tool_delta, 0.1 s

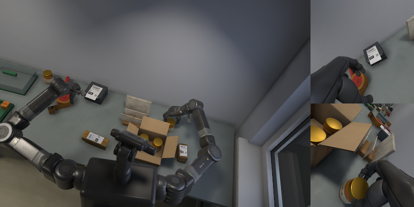R 314 1305 916, 0 100 0, -97 0 23, 50, tips 15 12 125, 24 77 126, 6 77 126, -10 40 66, -21 39 59. L -266 1145 904, 0 100 0, -17 0 -99, 55, tips 15 -12 124, 24 -82 125, 6 -82 125, -10 -41 66, -21 -39 59. Base. Camera 1387, 13 77 62, 99 -16 0

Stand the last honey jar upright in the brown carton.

R500499500500500500484t502525495i498488497m500489496r500500497l500500498 L500500500500500500499t500500500i500500500m500499500l500500500 B500500500
